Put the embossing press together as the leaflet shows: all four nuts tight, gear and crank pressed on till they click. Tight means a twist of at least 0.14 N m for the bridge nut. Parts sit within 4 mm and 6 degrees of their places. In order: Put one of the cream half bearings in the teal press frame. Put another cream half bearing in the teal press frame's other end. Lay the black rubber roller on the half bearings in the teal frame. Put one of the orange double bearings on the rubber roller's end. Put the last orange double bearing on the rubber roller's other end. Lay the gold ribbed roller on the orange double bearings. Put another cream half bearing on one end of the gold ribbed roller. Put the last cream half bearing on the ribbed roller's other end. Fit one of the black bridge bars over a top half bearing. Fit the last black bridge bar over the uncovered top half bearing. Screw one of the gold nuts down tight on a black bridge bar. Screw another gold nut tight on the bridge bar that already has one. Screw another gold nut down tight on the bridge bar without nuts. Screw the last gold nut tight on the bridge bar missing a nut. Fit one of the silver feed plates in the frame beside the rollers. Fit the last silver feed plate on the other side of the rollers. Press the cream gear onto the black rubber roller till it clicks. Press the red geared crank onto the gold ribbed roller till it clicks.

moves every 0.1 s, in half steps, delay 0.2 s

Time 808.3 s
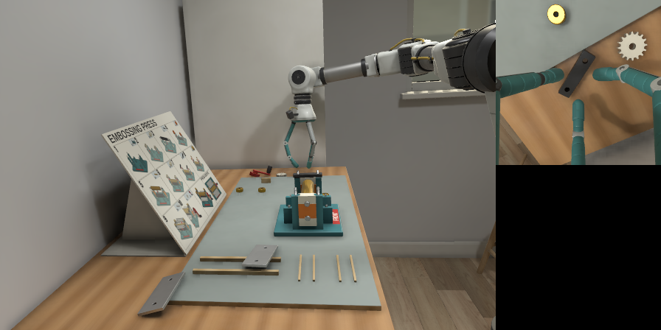C513 R545585596498599488465511593040t500474700i523513700m477513700e630502572

R501500496
R499506496
R500516494500502500500
R500524494
R500530494
R500528494
R500524494
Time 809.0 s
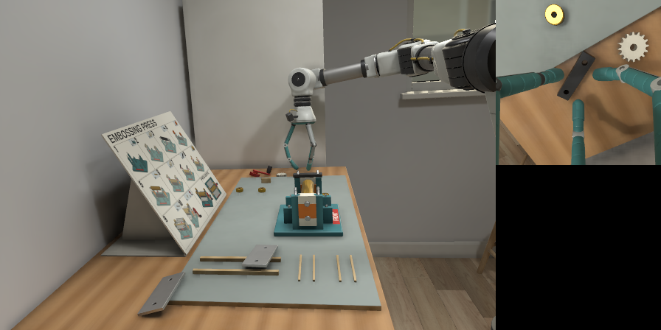C513 R545587596498599488466511593040t500474700i523513700m477513700e630502572

R502516494
hold
hold
hold
Rt500504500i497498500m502499501
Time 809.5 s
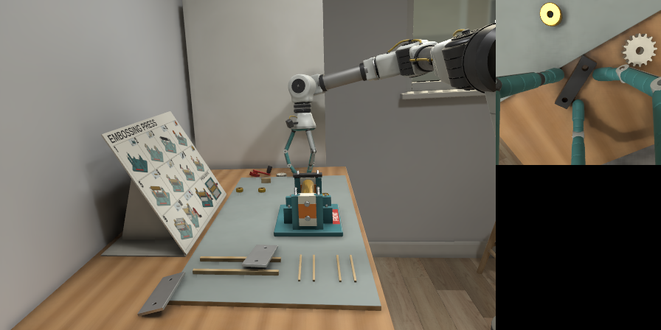C513 R545592596498599488466511593040t500474700i523513700m477513699e629502572

Rt500506500i492495500m507496501
Rt500506500i495497500m509495501
Rt500506500i495497500m505497500
Rt500502500i499499500
R501500496t500505498i493496498m505497498
